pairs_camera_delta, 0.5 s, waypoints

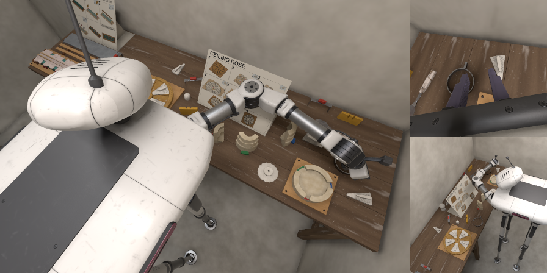R 597 128 776, 72 37 59, -10 89 -44, 35. Base. Camera 965, -7 -45 -89

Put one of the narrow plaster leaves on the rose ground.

position x=+66 y=+101 z=+65 rotation rx=+0.6 ry=+3.5 rz=+7.4 | base forward=+0 left=+0 turn_left=+0.0
